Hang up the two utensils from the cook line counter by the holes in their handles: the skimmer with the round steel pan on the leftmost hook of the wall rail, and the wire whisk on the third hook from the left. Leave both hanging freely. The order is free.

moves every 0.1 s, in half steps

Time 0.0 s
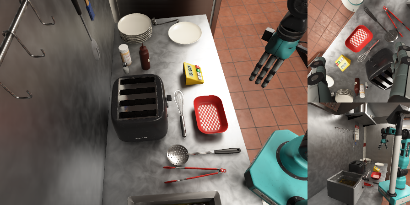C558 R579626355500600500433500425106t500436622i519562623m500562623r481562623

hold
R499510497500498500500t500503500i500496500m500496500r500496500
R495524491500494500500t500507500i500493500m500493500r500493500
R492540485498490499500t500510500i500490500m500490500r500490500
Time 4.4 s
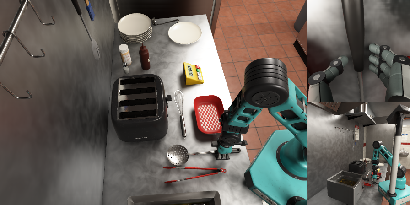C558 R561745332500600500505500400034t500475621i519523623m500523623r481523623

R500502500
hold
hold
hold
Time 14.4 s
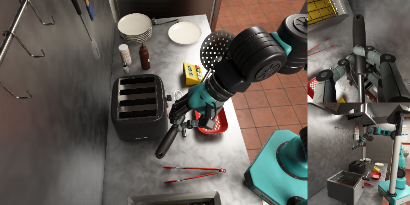C558 R508615307442580485420448531014t500487621i519499618m500516624r481500618

R461450484478528514500
R461450484478528514500
R463450485476526513500m500475489r500498500
R463448485475526515500
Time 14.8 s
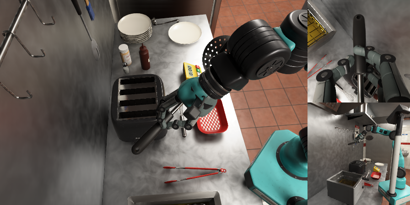C558 R501605304433572484432448551014t500487622i519499618m500516624r481499618

R462448486475526515500
R462450486473526514500
R463452489473526514500
R463450489473524514500
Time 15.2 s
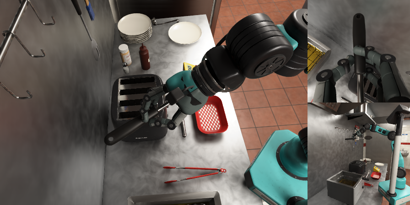C558 R491593301422560485451455575014t500487622i519499618m500516624r481500619

R463452489473524514500
R462452491472524513500
R466452488472522513500
R464454492472522513500
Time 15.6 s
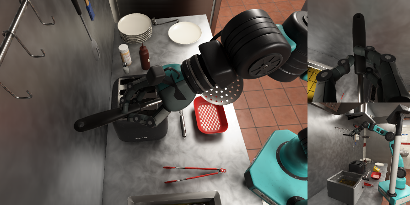C558 R484583299414550488469468590014t500487622i519499618m500516624r481500619

R467456491471520515500
R464458492471520515500
R470462492473518514500
R475468492477514511500
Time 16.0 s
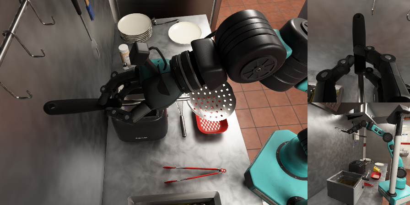C558 R477575297409539490482483597014t500487622i519499618m500516624r481500619

R480472495480512510500
R484478497483510507500
R488482497488508507500
R492488498491504505500
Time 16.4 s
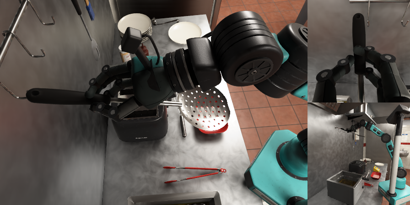C558 R474570296406532493490495599014t500487622i519499618m500516624r481500619

R496494498
hold
hold
hold
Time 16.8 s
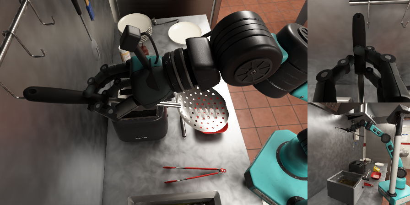C558 R473569296405531492491497600014t500487622i519499618m500516624r481500619

R496502503
R492502507501502498500
R487504509502502496500
R483506512502502496500
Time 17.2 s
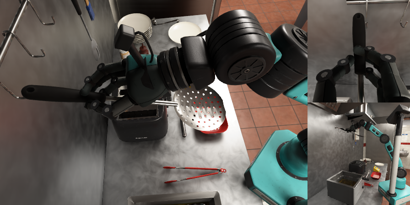C558 R471570298406533493492496600014t500487622i519499618m500516624r481500619

R480506515502500496500
R479506516502500496500
R482506516502500496500t500517493i500499500m500474488r500497498
R486504511
